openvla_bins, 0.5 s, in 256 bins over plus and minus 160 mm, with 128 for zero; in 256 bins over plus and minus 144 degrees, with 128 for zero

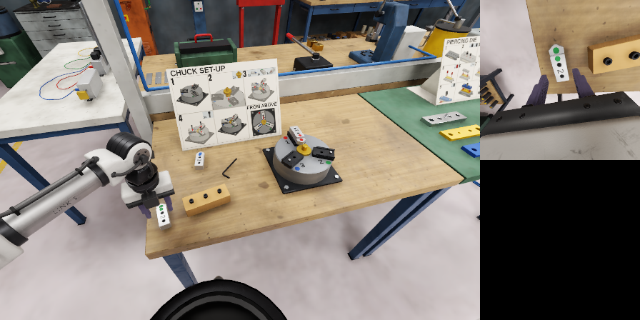R -226 138 585, -1 70 72, 91 -28 29, 48. Base. Head -14 46. Camera 578, 0 -70 -72

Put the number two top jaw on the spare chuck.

128 146 150 128 128 128 111 128 128 128 128 128
